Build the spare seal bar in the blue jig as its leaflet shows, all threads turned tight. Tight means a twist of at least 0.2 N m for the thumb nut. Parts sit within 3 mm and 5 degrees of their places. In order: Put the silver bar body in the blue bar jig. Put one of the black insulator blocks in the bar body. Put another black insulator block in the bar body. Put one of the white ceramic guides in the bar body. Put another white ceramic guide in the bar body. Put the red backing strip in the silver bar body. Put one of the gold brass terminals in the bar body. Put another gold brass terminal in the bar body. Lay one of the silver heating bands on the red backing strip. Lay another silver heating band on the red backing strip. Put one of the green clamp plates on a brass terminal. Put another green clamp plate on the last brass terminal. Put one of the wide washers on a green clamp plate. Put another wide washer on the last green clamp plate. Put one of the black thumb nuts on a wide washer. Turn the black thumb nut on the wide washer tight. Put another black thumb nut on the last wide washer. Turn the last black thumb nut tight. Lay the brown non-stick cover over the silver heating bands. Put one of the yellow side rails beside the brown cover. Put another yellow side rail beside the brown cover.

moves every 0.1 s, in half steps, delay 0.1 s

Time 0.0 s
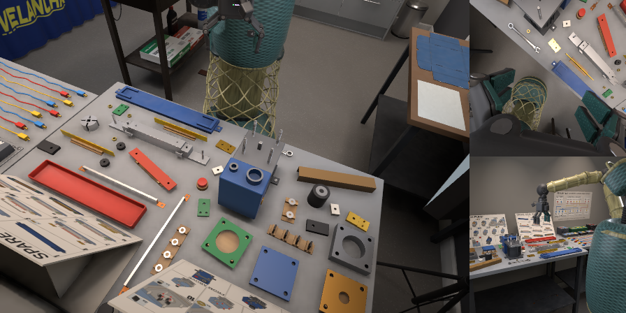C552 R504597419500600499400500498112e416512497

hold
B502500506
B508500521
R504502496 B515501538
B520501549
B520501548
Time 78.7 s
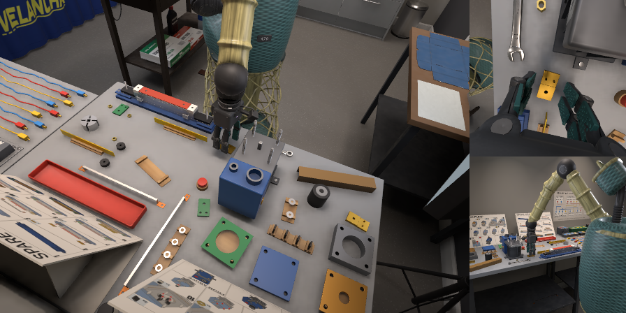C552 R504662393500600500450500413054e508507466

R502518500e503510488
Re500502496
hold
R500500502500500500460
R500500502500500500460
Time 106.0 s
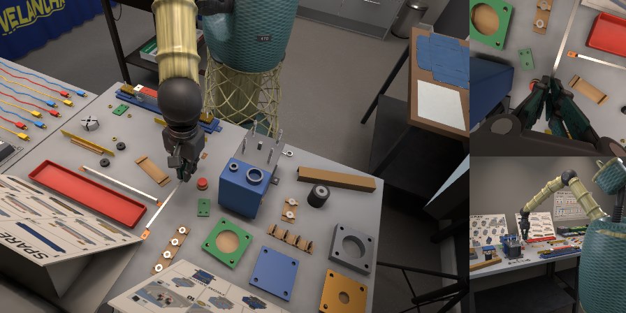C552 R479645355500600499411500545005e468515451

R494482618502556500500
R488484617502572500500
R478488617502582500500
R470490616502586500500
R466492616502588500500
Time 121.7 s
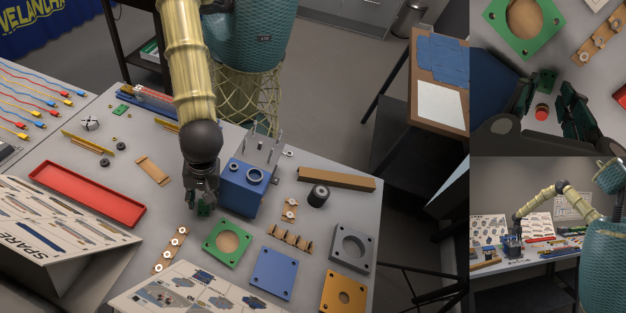C552 R489658339500600500400500499048e465533436

R501498510
hold
hold
hold
R500502500
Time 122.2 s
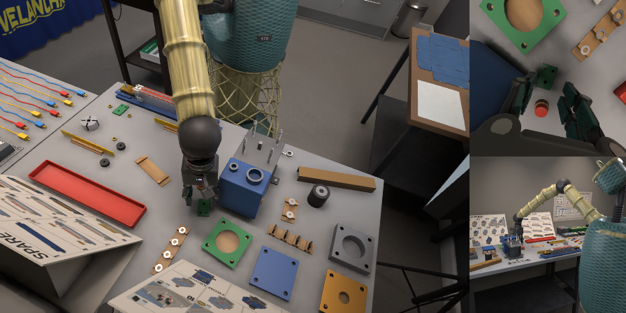C552 R488658341500600500400500499051e465531437

R500504500
R500508500500502502500
R500510500
R500510500
R500510502
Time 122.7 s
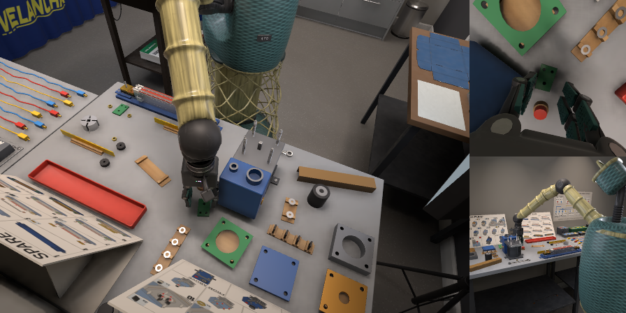C552 R488660341499600500400499500051e466532436

R500510502
R500510500
R502510500
R502512500
R500512500
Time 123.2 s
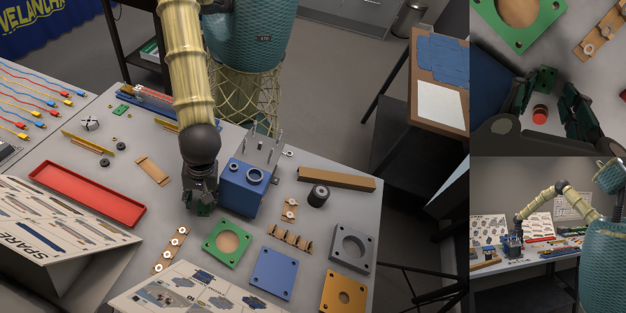C552 R488663341499600500400499500051e466534435

R500510500
hold
hold
hold
hold
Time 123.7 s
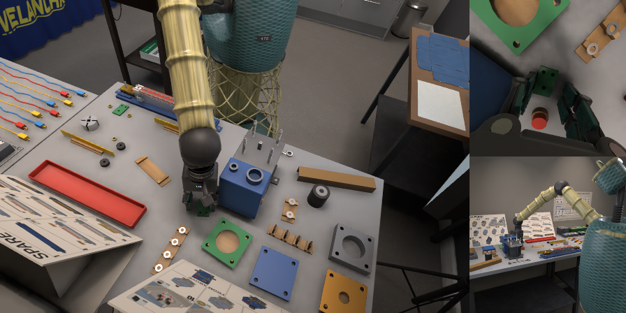C552 R488665341499600500400499500051e466535434

hold
R502500502
hold
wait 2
R500498500500500500460
R500498500500500500460
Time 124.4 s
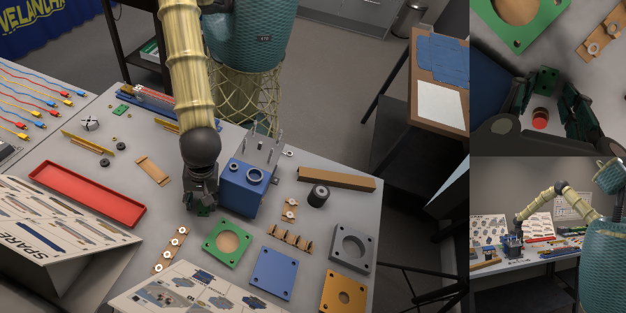C552 R488665341499600500400499500051e466535434

R500500500500500500460
R500500502500500500469
hold
hold
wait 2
R501472512500506500500
